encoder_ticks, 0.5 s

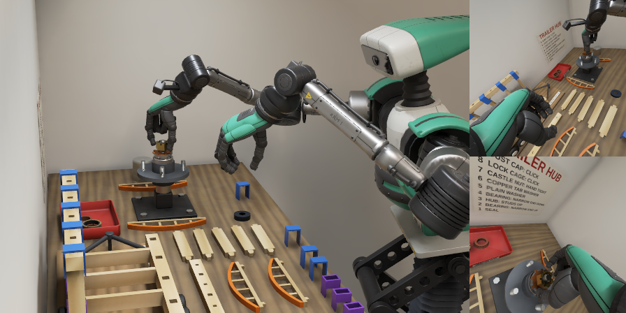R joints 98 12 -60 64 34 -108 74, 671 -112 1037, 1 0 -100, 75 -66 0, 29, tips 15 17 124, 15 77 125, 7 43 74, -10 40 65, -22 39 59. L joints 114 79 -70 112 104 -80 27, 469 263 1115, -7 -25 -97, -97 25 0, 22, tips 15 -28 125, 21 -65 126, 4 -65 125, -13 -66 122, -27 -68 109. Torso joints 193. Base. Camera 497 1538 1541, -1 -95 -31, -100 0 2
3158,2185,1366,2774,2430,819,2889,29,15,17,124,15,77,125,7,43,74,-10,40,65,-22,39,59,3345,2946,1246,3321,3226,1143,2361,22,15,-28,125,21,-65,126,4,-65,125,-13,-66,122,-27,-68,109,193,0,0,2048

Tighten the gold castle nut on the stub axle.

3183,2155,1366,2649,2427,910,2799,20,15,17,124,15,77,125,7,43,74,-10,40,66,-21,39,59,3346,2943,1246,3321,3224,1143,2363,22,15,-28,124,21,-66,126,4,-66,125,-13,-66,122,-27,-68,109,193,0,0,2048
